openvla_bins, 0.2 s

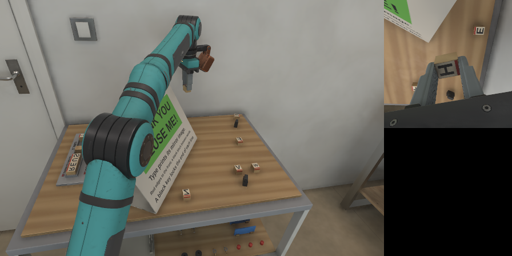R -20 -177 947, -3 83 55, -44 -51 74, 29. Camera 631, 5 -83 -56

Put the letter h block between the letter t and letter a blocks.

101 118 92 130 103 111 46
